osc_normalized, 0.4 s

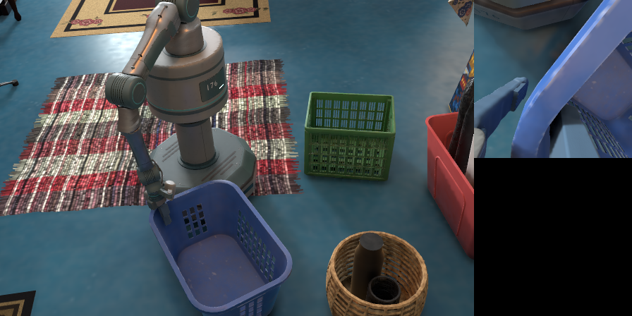R 159 -375 195, 15 0 -99, 99 -3 15, 44. Camera 1317 -1185 1694, -51 56 -66, 78 62 -8

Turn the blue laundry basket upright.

[-0.004, 0.003, 0.001, -0.003, -0.004, 0.002, 0.98]
